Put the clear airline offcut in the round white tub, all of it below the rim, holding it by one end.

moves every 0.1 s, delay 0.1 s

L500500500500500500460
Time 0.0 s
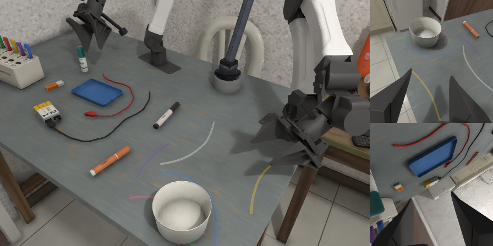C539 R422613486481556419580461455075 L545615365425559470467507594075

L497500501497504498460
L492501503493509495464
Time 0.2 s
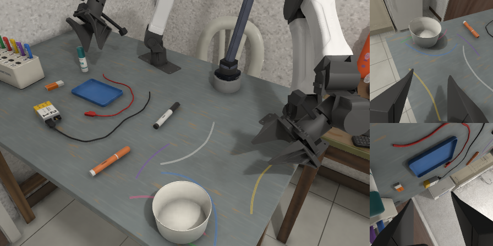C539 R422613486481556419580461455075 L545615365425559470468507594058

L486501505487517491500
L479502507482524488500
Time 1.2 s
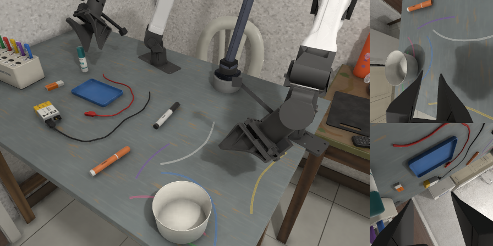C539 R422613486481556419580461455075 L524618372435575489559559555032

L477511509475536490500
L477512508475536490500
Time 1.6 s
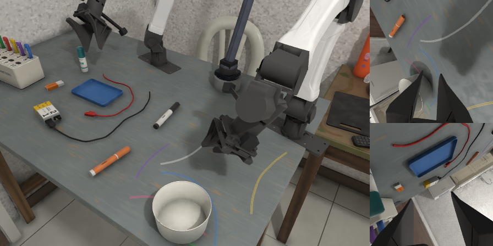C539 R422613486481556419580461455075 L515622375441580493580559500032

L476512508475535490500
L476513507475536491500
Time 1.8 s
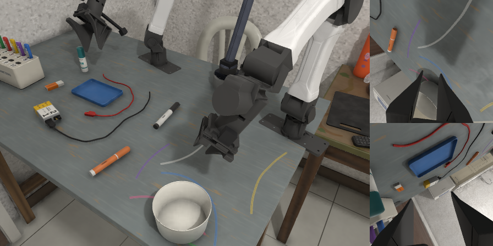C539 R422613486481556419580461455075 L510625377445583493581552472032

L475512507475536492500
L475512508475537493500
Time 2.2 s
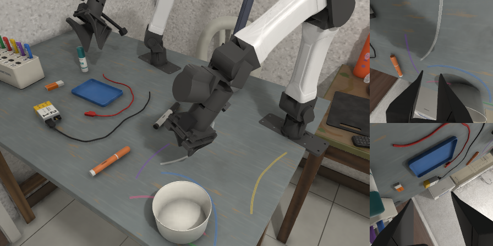C539 R422613486481556419580461455075 L501629380449586490560527424032

L478510507479531495500
L483508505484525496500
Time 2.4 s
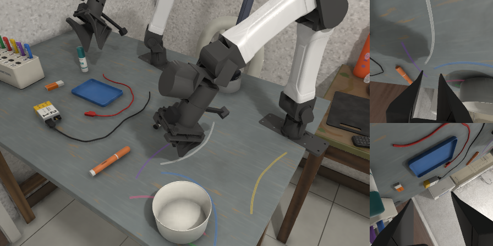C539 R422613486481556419580461455075 L497631381450586490546516413032

L489505503490516497500
L494502501495508499500
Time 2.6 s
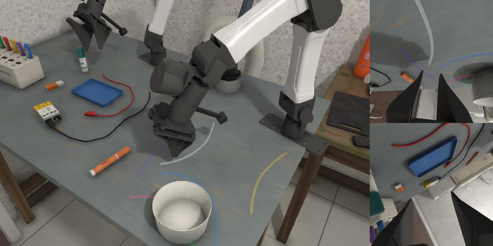C539 R422613486481556419580461455075 L493633382451586489527503404032

hold
hold
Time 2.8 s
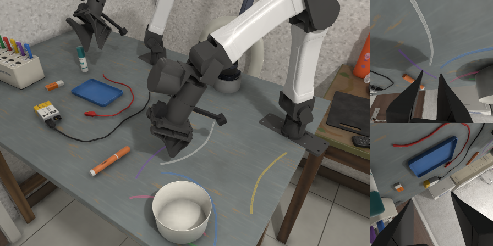C539 R422613486481556419580461455075 L492633382450586489524501403032

L499502499
L497508499500500500500
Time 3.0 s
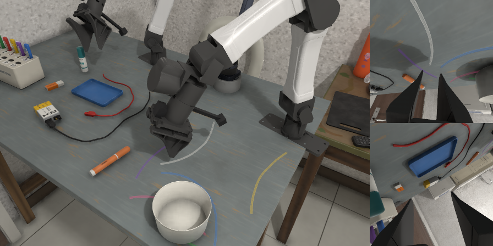C539 R422613486481556419580461455075 L492633382450586489523501403032

L494515500501500500500
L494519500
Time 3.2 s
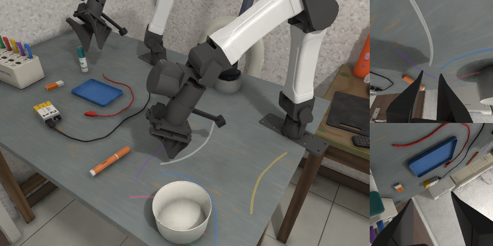C539 R422613486481556419580461455075 L492635382450586489523501403032

L495520500501500500500
L496518500
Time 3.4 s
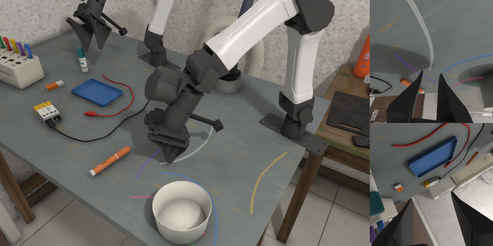C539 R422613486481556419580461455075 L491638382450586489524501403032

L497514500
L499508500
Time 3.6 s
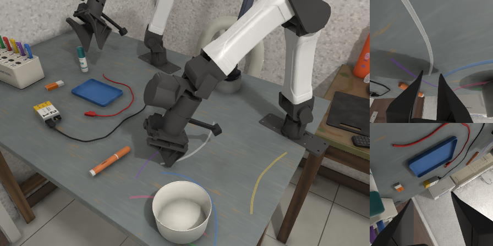C539 R422613486481556419580461455075 L490641382450586490523502403032

hold
hold
L500503501501500500468
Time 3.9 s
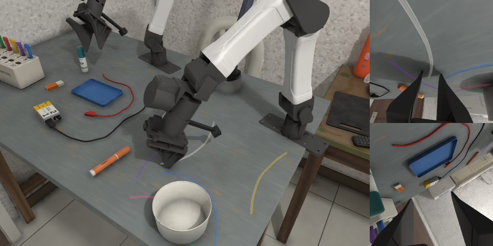C539 R422613486481556419580461455075 L490642382450586489523502403032

hold
hold
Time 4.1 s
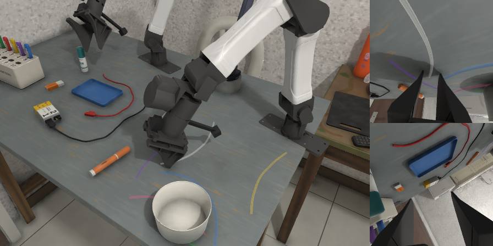C539 R422613486481556419580461455075 L490642382450586490523503403020

L501502499
hold
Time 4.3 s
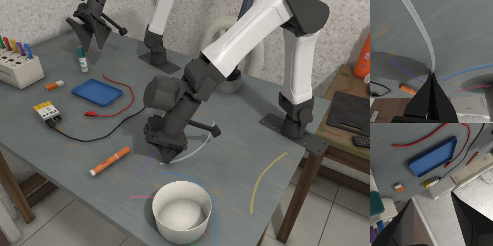C539 R422613486481556419580461455075 L490642382450586490523503403002

hold
L502495502499499500500
L504485505499498501500
L507471509498495503500
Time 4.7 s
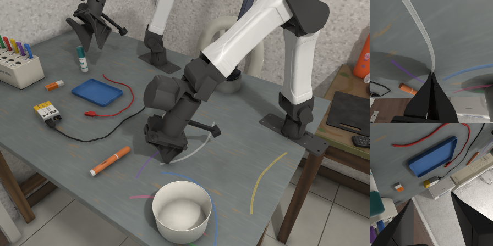C539 R422613486481556419580461455075 L490642383450586490524503403002

L508460513498494504500
L510452516498492504500
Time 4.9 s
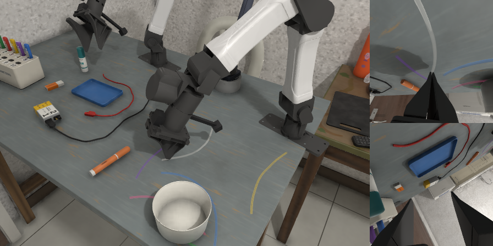C539 R422613486481556419580461455075 L491637384449585488526502403002

L512448518497492504500
L515448522497491505500
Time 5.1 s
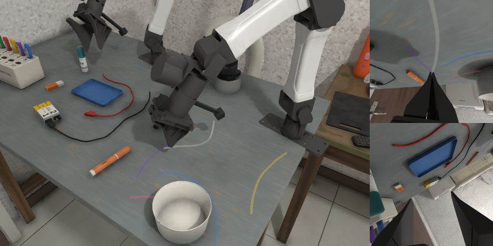C539 R422613486481556419580461455075 L492628387447583484531501405002

L518449526497491505500
L522453530498491505500
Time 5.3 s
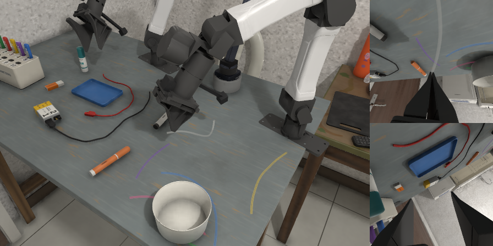C539 R422613486481556419580461455075 L495618391445581480536500407002

L524455532497491505500
L524455532497491505500
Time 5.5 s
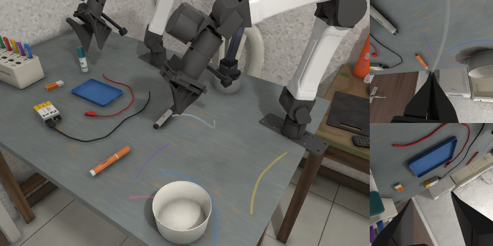C539 R422613486481556419580461455075 L498609397444579475541501409002

L521453526497491505500
L514453504498493504500
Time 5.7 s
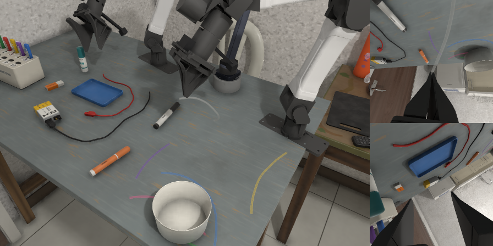C539 R422613486481556419580461455075 L503600403443576470546500411002

L505455481498494503500
L496462462498495503500
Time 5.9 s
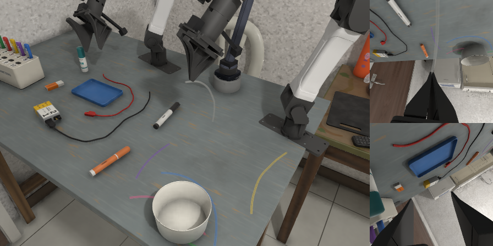C539 R422613486481556419580461455075 L506592405442575467550500414002

L489471453498495503500
L487478449499496502500
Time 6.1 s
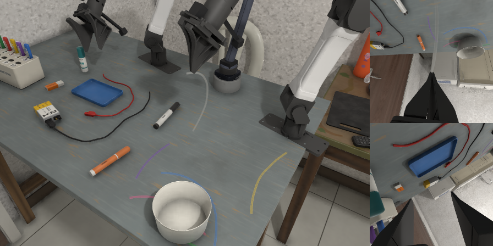C539 R422613486481556419580461455075 L506585401442573464553500415002

L486480448499496502500
L486480449499496502500
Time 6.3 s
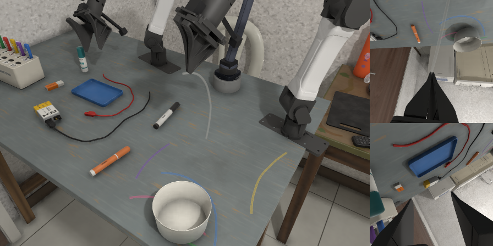C539 R422613486481556419580461455075 L503579389442571461556501417002

L486480449499496502500
L486482449499496502500
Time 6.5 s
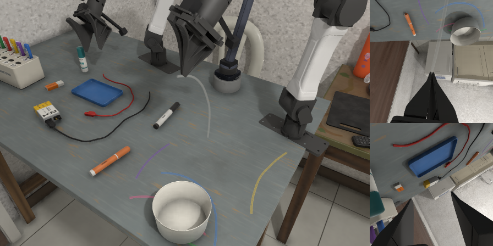C539 R422613486481556419580461455075 L500576380442570459558501419002

L487485450499496502500
L488489450499497501500
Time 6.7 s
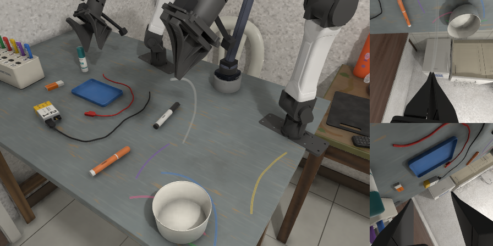C539 R422613486481556419580461455075 L497572370442569457560501420001

L489491449499497501500
L488492449499497501500
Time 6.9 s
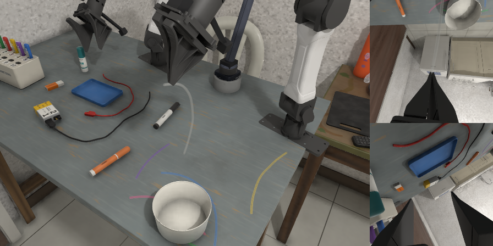C539 R422613486481556419580461455075 L494569360442568455562501422001

L486494449499496502500
L485497451
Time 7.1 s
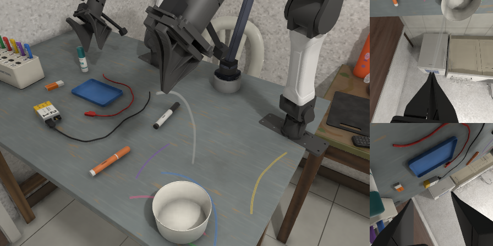C539 R422613486481556419580461455075 L492568350442567453564501423001

L486499455500497501500
L490501464500497501500
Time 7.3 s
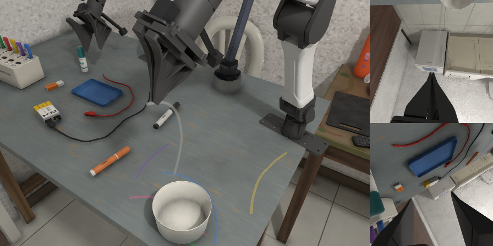C539 R422613486481556419580461455075 L489566341442565451566502424001

L495505474
L499507487
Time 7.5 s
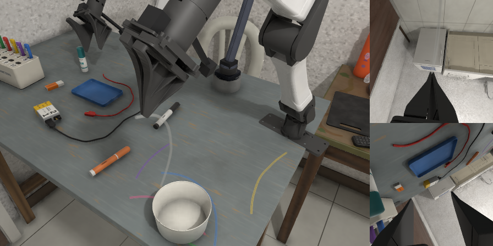C539 R422613486481556419580461455075 L486565333442563449567502426001

L501506496
hold
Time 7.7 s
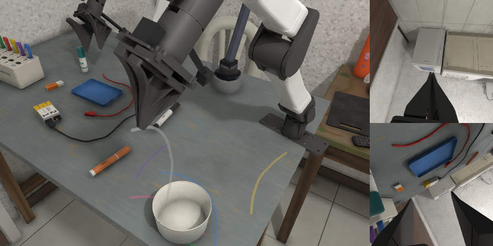C539 R422613486481556419580461455075 L486566329442563449568502426001

hold
hold
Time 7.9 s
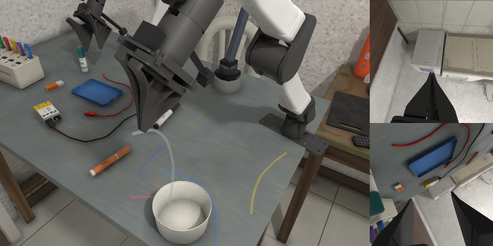C539 R422613486481556419580461455075 L486568329444566450568502426001

hold
hold
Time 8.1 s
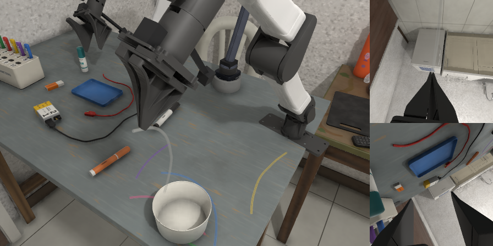C539 R422613486481556419580461455075 L486568330444566450568502426001

hold
hold
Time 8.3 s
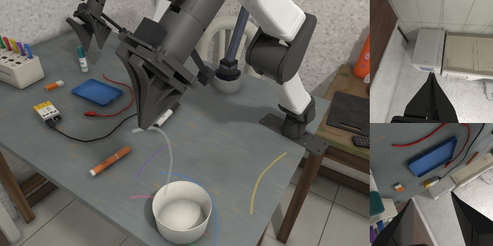C539 R422613486481556419580461455075 L486568330444565450568502426001

hold
hold
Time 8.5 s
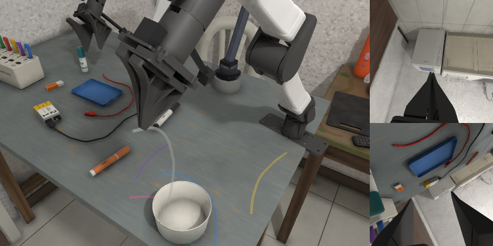C539 R422613486481556419580461455075 L486568330444565450568502426001

hold
hold
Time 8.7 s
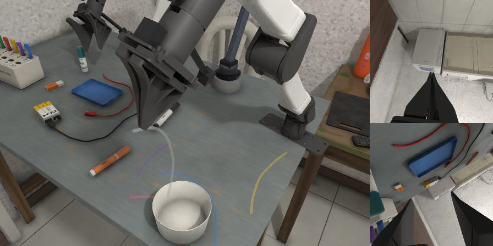C539 R422613486481556419580461455075 L486568330443565450568502426001

hold
hold
